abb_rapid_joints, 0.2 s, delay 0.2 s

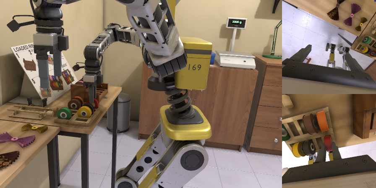R joints 91 55 -107 133 -101 78 -91, 309 -184 61, 0 0 -100, -18 -98 0, 19. L joints -28 132 42 117 125 -80 48, 363 233 269, 0 0 -100, 0 -100 0, 110. Torso joints 365. Base. Camera 160 914 458, -6 -95 -31, -100 4 6
T_ROB_R: MoveAbsJ [90.6,55.0,-106.9,132.7,-100.9,78.0,-91.0], vmax, fine, tool0;
T_ROB_R: g_MoveTo 19.1;
T_ROB_L: MoveAbsJ [-27.8,131.7,42.4,116.6,125.4,-80.0,48.3], vmax, fine, tool0;
T_ROB_L: g_MoveTo 110.0;
Set_torso [364.8];
Set_base [0.0,0.0,0.0];

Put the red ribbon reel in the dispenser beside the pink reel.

T_ROB_R: MoveAbsJ [92.6,55.7,-105.2,133.5,-97.8,79.8,-91.5], vmax, fine, tool0;
T_ROB_R: g_MoveTo 0.0;
